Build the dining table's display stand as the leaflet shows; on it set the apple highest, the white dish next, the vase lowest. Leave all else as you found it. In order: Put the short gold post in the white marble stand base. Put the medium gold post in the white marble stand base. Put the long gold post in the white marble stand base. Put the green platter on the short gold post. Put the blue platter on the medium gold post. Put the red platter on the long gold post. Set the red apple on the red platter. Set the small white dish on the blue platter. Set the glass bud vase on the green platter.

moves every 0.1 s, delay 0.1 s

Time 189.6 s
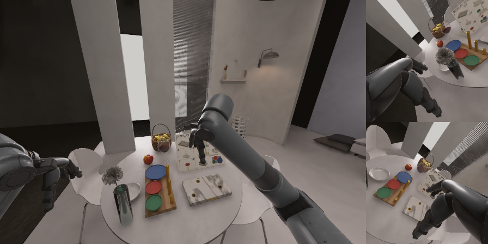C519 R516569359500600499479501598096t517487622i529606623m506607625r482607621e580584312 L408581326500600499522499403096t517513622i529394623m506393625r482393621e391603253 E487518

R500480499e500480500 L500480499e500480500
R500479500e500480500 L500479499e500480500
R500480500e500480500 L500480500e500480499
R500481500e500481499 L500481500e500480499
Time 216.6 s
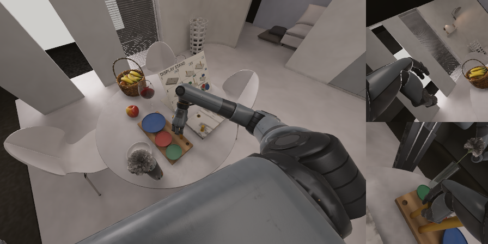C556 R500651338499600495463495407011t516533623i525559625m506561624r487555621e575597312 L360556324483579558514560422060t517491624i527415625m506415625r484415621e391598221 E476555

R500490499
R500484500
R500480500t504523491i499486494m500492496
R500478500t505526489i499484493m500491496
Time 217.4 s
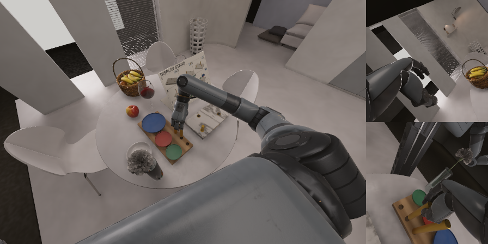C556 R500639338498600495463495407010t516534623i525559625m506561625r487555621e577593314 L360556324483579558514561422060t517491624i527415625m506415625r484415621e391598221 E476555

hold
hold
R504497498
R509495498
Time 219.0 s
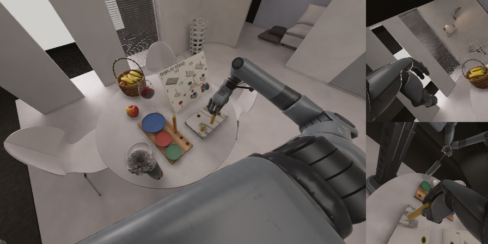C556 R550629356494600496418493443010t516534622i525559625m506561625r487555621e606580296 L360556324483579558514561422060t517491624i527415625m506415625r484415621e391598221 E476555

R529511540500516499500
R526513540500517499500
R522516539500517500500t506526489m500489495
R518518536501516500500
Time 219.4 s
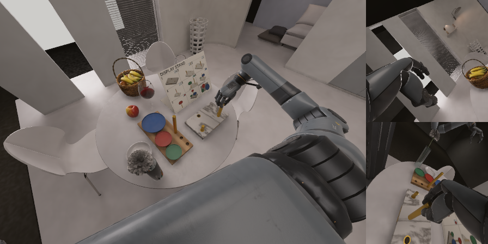C556 R562635373493600497407493465010t517534622i525559625m506561625r487555621e602581301 L360555324483579558514561422060t517491624i527415625m506415625r484415621e391598221 E476555

R512517529501515499500
R507515520501513499500
R504511512501509500500
R501507506501505500500
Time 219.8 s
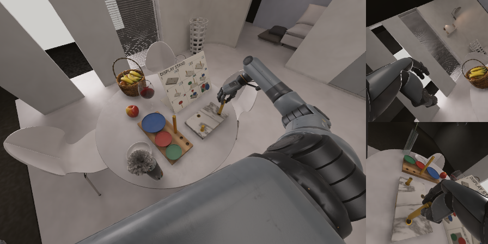C556 R567642382493600498402493483010t518534623i525559625m506561624r487555621e597583305 L360555324483579558514560422060t517491624i527415625m506415625r484415621e391598221 E476555

hold
R500500500
hold
hold
hold
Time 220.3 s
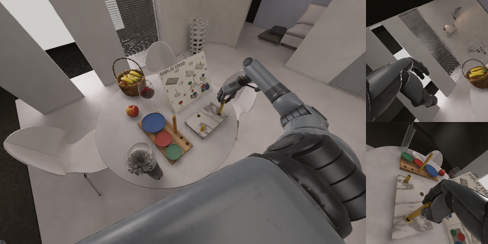C556 R567642383493600499401493485010t518534623i525559625m506561624r487555621e597583305 L360555324483579558514561422060t517491624i527415625m506415625r484415621e391598221 E476555

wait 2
R500501500
R501503500
R502505500
R502506500
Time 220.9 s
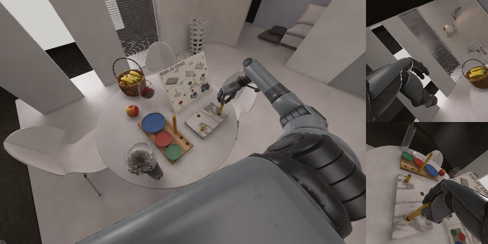C556 R567644383493600499401493485010t518534623i525559625m506561624r487555621e597584305 L360555324483579558514561422060t517491624i527415625m506415625r484415621e391598221 E476555

R500507501
R499507501
R498506501
R498505501
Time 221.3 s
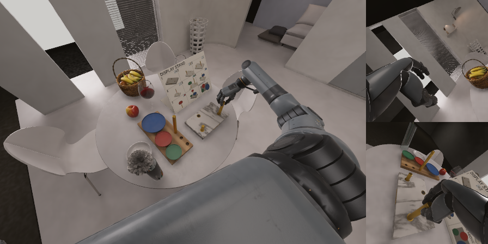C556 R567647384493600499401493485010t518534623i525559625m506561624r487555621e595585306 L360555324483579558514560422060t517491624i527415625m506415625r484415621e391598221 E476555

R498505501t503526489m500489495
R499505500
R499504500
R500502500
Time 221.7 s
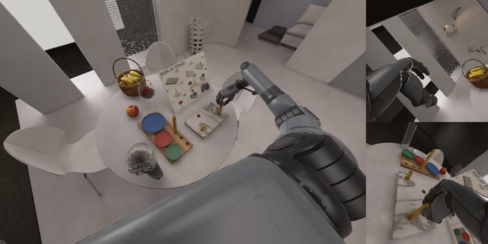C556 R566649384493600499401493485010t517534622i525559625m506561625r487555621e594585306 L360555324483579558514561422060t517491624i527415625m506415625r484415621e391598221 E476555

hold
hold
hold
R500502500
R500504500
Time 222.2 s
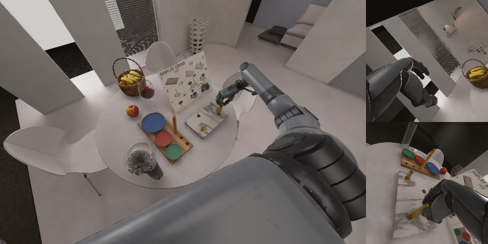C556 R567650384494600499401494485010t517534622i525559625m506561625r487555621e594586306 L360555324483579558514561422060t517491624i527415625m506415625r484415621e391598221 E476555

R500506499
R500507499
R500507499
R500506500
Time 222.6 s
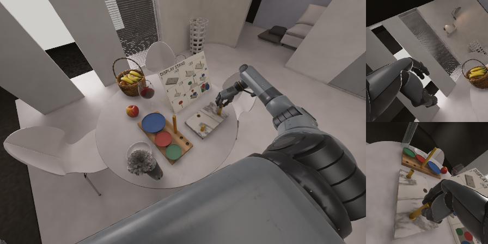C556 R567652384493600500401493485010t517534622i525559625m506561624r487555621e593586307 L360555324483579558514561422060t517491624i527415625m506415625r484415621e391598221 E476555

R500507500
Rt503520493i499487495m500491496
Rt501507498i500495499m500497499
R500505500t500499500i500501500m500501500r500501500
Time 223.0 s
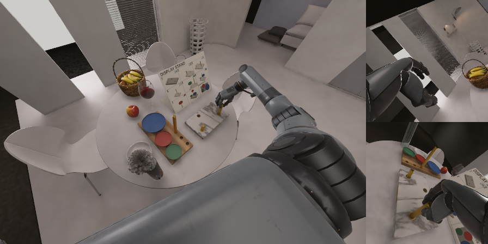C556 R567652385493600500401494485010t517533623i525559625m506561624r487555621e593587308 L360555324483579558514561422060t517491624i527415625m506415625r484415621e391598222 E476555

Rt500499500i500501500r500502500
Rt500499500i500502500m500502500r500503500
Rt500499500i500502500m500502500r500503500
Rt500495500i501507500m500506500r499507500
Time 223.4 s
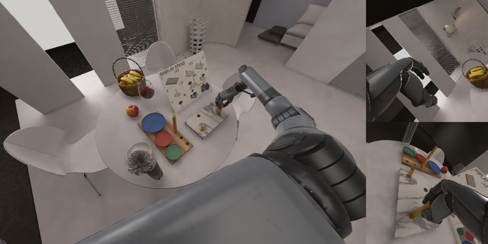C556 R567653384494600499401493485015t517531623i525562625m506563625r486558621e593587307 L360555324483579558514560422060t517491624i527415625m506415625r484415621e391598221 E476555

R500495499t500487501i501513500m500511500r499511500
R500490499t500487501i501513500m500512500r499515500
R500483500m500508500r499513500
R500478500t500497500
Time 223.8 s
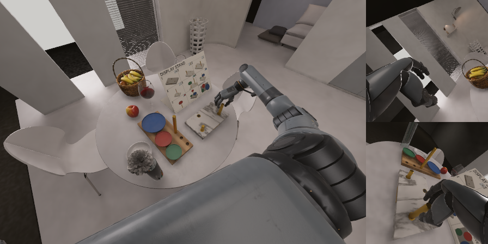C556 R566649384493600499401493485040t517518624i526575625m506576625r485572621e594586306 L360555324483579558514561422060t517491624i527415625m506415625r484415621e391598221 E476555

R501477500t500499500
R500482499
R500488500e504493501
R500494500
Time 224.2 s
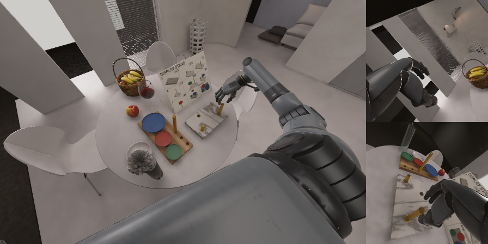C556 R566641384494600499401494485042t517517624i526576625m506576625r485576621e597583305 L360555324483579558514561422060t517491624i527415625m506415625r484415621e391598221 E476555

hold
hold
R495497497500502500500
R487493494500504500500
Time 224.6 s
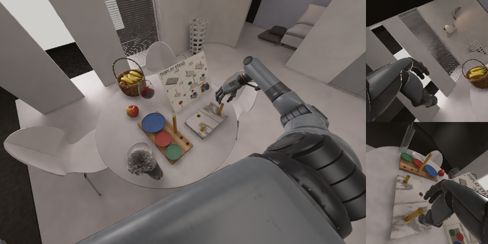C556 R566641383494600499401494486042t517517624i526576625m506576625r485576621e598583304 L360556324483579558514560422060t517491624i527415625m506415625r484415621e391598221 E476555

R475489490501507500500
R464486485502510500500
R456486481502512499500
R452486479502512500500
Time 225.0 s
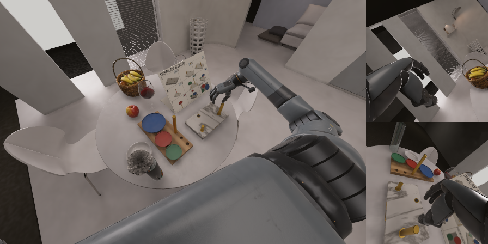C556 R551635378495600502400495500042t517517624i526576625m506576625r485576621e604583297 L360556324483579558514560422060t517491624i527415625m506415625r484415621e391598221 E476555

R450486478502511501500
R450487478501511500500e506498492
R450488478500510500500e503497498
R451488477500509501500e499501501
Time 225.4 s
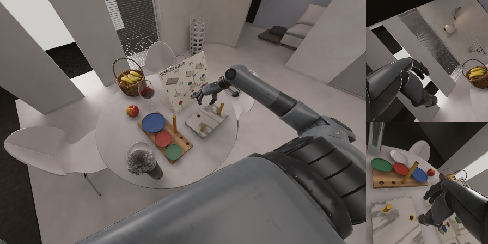C556 R529630369496600505401496516042t517517624i526576625m506576625r485576621e606582293 L360556324483579558514561422060t517491624i527415625m506415625r484415621e391598221 E476555

R451487477500509501500
R451487477499508501500
R451488477499508501500
R454490478498508501500
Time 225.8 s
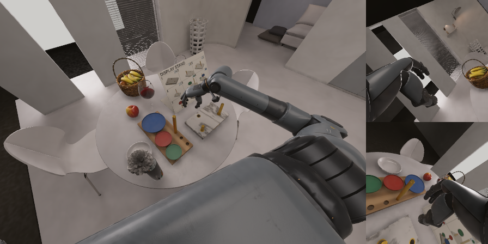C556 R508624359497600505404495528042t517517624i526576625m506576625r485576621e602585297 L360555324483579558514561422060t517491624i527415625m506415625r484415621e391598221 E476555

R459491480498507502500
R466494483498505502500
R477497487498503501500
R487499492
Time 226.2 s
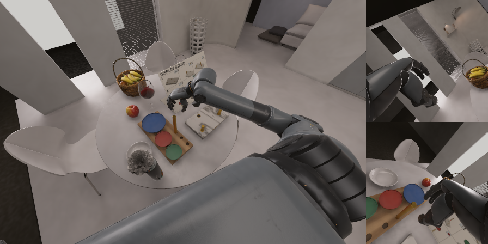C556 R493621352495600502407495536042t517517624i526576625m506576625r485576621e595590301 L360556324483579558514560422060t517491624i527415625m506415625r484415621e391598221 E476555

hold
R499500499
hold
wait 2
R500503499500501500500
